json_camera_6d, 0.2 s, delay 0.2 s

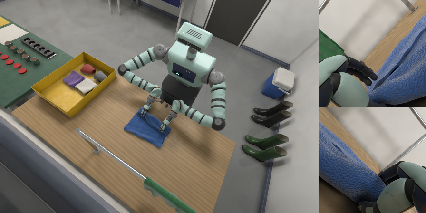R -119 63 1136, -34 78 53, -43 38 -82, 14, tips 12 26 104, 18 53 105, 3 53 105. L 23 161 1077, -31 76 57, 45 -42 79, 45, tips 12 -11 105, 18 -68 105, 3 -69 105. Base. Camera 1832, 10 -52 -85
{"right": {"position": [-0.119, 0.063, 1.136], "rotation": [0.837, 0.506, -0.206, -0.430, 0.375, -0.821], "gripper": 0.014, "thumb": [0.012, 0.026, 0.104], "index": [0.018, 0.053, 0.105], "middle": [0.003, 0.053, 0.105]}, "left": {"position": [0.023, 0.161, 1.077], "rotation": [-0.839, -0.501, 0.211, 0.448, -0.417, 0.791], "gripper": 0.045, "thumb": [0.012, -0.011, 0.105], "index": [0.018, -0.068, 0.105], "middle": [0.003, -0.069, 0.105]}, "base": [0.000, 0.000, 0.000]}

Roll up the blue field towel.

{"right": {"position": [-0.119, 0.063, 1.136], "rotation": [0.837, 0.507, -0.206, -0.429, 0.376, -0.821], "gripper": 0.011, "thumb": [0.013, 0.028, 0.104], "index": [0.018, 0.052, 0.105], "middle": [0.003, 0.051, 0.104]}, "left": {"position": [0.021, 0.166, 1.081], "rotation": [-0.839, -0.500, 0.215, 0.498, -0.548, 0.672], "gripper": 0.056, "thumb": [0.012, -0.006, 0.105], "index": [0.018, -0.071, 0.105], "middle": [0.004, -0.071, 0.105]}, "base": [0.000, 0.000, 0.000]}
